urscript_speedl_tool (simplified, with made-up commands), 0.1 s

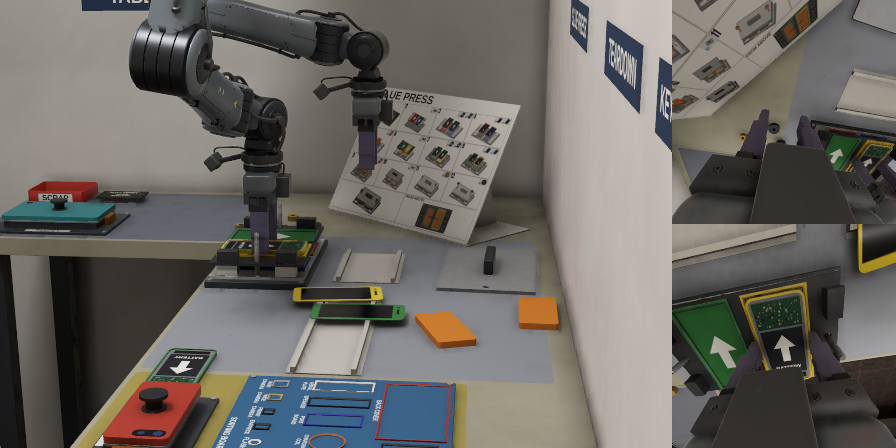R -125 498 1818, 0 100 0, -12 0 -99, 67. L 56 413 2070, 0 100 0, -13 0 -99, 42. Base. Camera 556, 0 25 97, 100 1 0

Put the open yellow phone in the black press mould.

right: speedl(in_tool([0.003, 0.000, 0.010, 0.00, 0.00, 0.00]), a=5)
right: rq_move(33)
left: speedl(in_tool([0.000, 0.000, 0.000, 0.00, 0.00, 0.00]), a=5)
left: rq_move(142)
set_base([0.000, 0.000, 0.00])
